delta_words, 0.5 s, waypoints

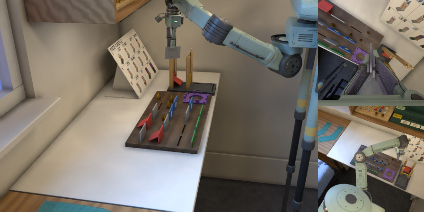R 49 485 1702, -5 100 -1, -29 0 96, 4. Base. Camera 770, -1 43 90, 100 3 0

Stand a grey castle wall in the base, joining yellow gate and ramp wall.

R right 26 up 16 away 57 cw 21 tipleft 1 close 4 B500500500
